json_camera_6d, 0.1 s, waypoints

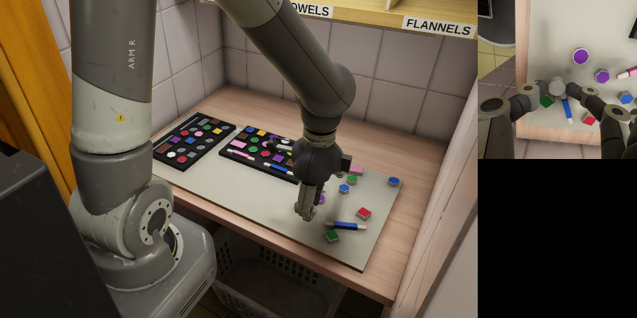R 158 99 777, 5 78 63, 46 -58 68, 23, tips 0 -25 176, 30 113 166, 0 22 178, -30 118 163. Camera 647, -4 -78 -63
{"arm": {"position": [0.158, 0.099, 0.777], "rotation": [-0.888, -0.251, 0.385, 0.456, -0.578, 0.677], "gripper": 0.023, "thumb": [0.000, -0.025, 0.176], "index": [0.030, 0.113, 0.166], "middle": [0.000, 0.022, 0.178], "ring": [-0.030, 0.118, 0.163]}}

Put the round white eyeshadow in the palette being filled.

{"arm": {"position": [0.107, 0.066, 0.822], "rotation": [-0.876, -0.271, 0.399, 0.480, -0.574, 0.664], "gripper": 0.009, "thumb": [0.000, -0.021, 0.175], "index": [0.030, 0.113, 0.166], "middle": [0.000, 0.017, 0.176], "ring": [-0.030, 0.118, 0.163]}}
